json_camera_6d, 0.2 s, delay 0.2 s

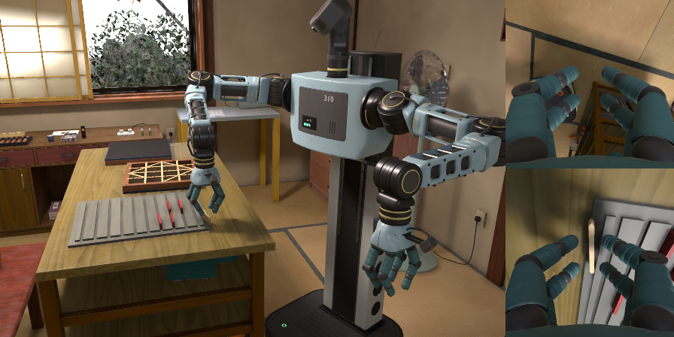R -141 119 1362, 1 95 31, -91 13 -38, 24, tips 19 -20 131, 19 21 131, -19 20 131, -19 -20 131. L 277 228 899, 3 96 27, -86 17 -49, 24, tips 19 20 131, 19 -20 131, -19 -20 130, -19 21 131. Base. Camera 587, 0 -95 -31
{"right": {"position": [-0.141, 0.119, 1.362], "rotation": [0.404, 0.281, -0.870, -0.915, 0.134, -0.381], "gripper": 0.024, "thumb": [0.019, -0.020, 0.131], "index": [0.019, 0.021, 0.131], "middle": [-0.019, 0.020, 0.131], "ring": [-0.019, -0.020, 0.131]}, "left": {"position": [0.277, 0.228, 0.899], "rotation": [0.513, 0.219, -0.830, -0.858, 0.167, -0.486], "gripper": 0.024, "thumb": [0.019, 0.020, 0.131], "index": [0.019, -0.020, 0.131], "middle": [-0.019, -0.020, 0.130], "ring": [-0.019, 0.021, 0.131]}, "base": [0.000, 0.000, 0.000]}

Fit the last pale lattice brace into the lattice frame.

{"right": {"position": [-0.141, 0.125, 1.363], "rotation": [0.412, 0.276, -0.868, -0.911, 0.130, -0.391], "gripper": 0.021, "thumb": [0.019, -0.017, 0.131], "index": [0.019, 0.018, 0.131], "middle": [-0.019, 0.017, 0.131], "ring": [-0.019, -0.017, 0.131]}, "left": {"position": [0.277, 0.228, 0.899], "rotation": [0.513, 0.219, -0.830, -0.858, 0.168, -0.486], "gripper": 0.024, "thumb": [0.019, 0.021, 0.131], "index": [0.019, -0.021, 0.131], "middle": [-0.019, -0.020, 0.130], "ring": [-0.019, 0.021, 0.131]}, "base": [0.000, 0.000, 0.001]}
